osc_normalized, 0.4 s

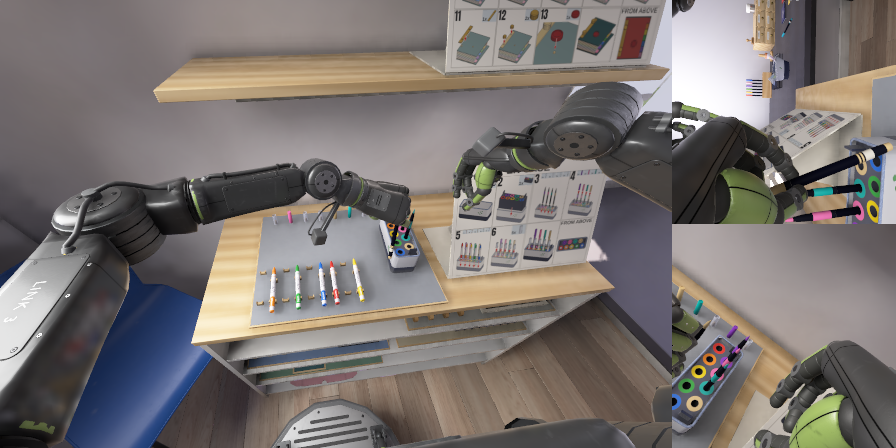R 443 -320 275, 1 0 -100, 100 1 1, 13, tips 20 24 125, 21 61 126, 5 43 114, -9 34 64, -20 35 59. L 476 -201 203, 50 -50 -71, 62 78 -11, 0, tips 23 -42 123, 23 -62 125, 5 -37 69, -9 -34 64, -20 -36 59. Base. Camera 103 -13 586, 69 -9 -72, -13 -99 0

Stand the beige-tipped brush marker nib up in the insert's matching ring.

[0.000, 0.000, 0.000, 0.000, 0.000, 0.000, 0.72, 0.000, 0.000, 0.000, 0.000, 0.000, 0.000, 0.000, 0.000, 0.000, 0.000, 0.000, 0.000, 0.000, 0.000, 0.000, -0.003, -0.266, 0.098, -0.155, -0.374, -0.157, 1.00, 0.000, 0.000, 0.000, 0.000, 0.000, 0.000, 0.000, 0.000, 0.000, 0.000, 0.000, 0.000, 0.000, 0.000, 0.000, 0.000, 0.000, 0.000]
